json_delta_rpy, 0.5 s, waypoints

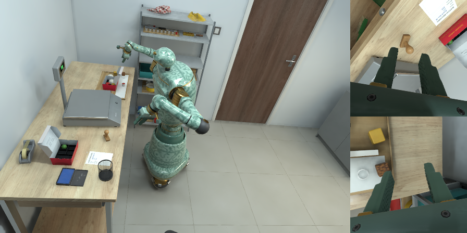R 292 -658 177, 16 -48 -86, -14 -87 46, 45. L 432 358 233, 51 -21 -83, 85 22 47, 31. Base. Camera 780 1415 1157, -39 -70 -60, -91 38 15

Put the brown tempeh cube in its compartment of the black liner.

{"right": {"position": {"x": 4.7, "y": 4.9, "z": -83.2}, "rotation": {"roll": 27.6, "pitch": 19.2, "yaw": -0.2}}, "left": {"position": {"x": -0.3, "y": 0.1, "z": 0.2}}, "base": {"forward": 0.0, "left": 0.1, "turn_left": 0.0}}
